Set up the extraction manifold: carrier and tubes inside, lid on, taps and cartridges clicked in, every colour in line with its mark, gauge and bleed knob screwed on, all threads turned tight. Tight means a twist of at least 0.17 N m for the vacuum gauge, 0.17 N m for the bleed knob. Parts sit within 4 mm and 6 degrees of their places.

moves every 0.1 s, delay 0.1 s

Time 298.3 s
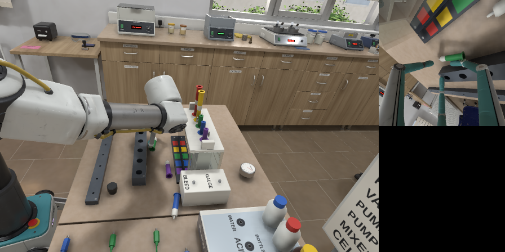C534 R474625411482583553417516446051t500468699i527516699m472516700e432538307

R505499500i501500501
R506499500
R506500500i503500501
R507500500
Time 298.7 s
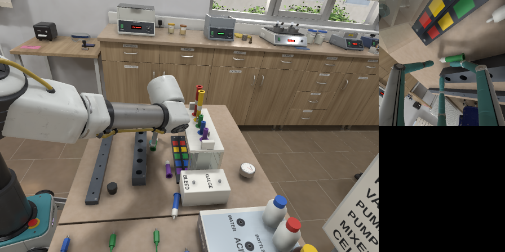C534 R476625411482583552417516446050t500468699i526516700m472516700e433538309

R507500500i504499500
R507500500i505499501
R507500500
R506500500i506499501
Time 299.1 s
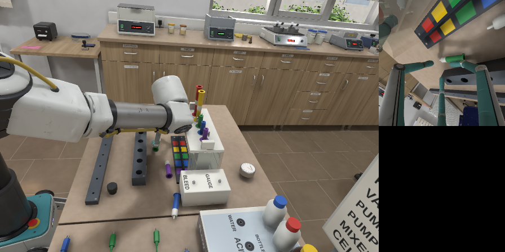C534 R479625411482583552417516446049t500468699i525516700m472516700e433538310

R504499500i507500501
R503491500i506500500
R501482500e504490496
R500475500i502501500
